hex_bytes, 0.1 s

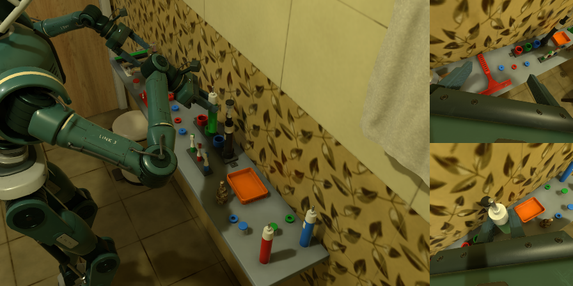R -2 754 998, 76 65 5, 7 0 -100, 27. L -259 778 1328, 76 64 -10, -13 1 -99, 110. Camera 1003, 0 67 74, 100 0 0

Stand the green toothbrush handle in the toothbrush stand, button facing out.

78071F88776E7F6877FFF800800800800800800000
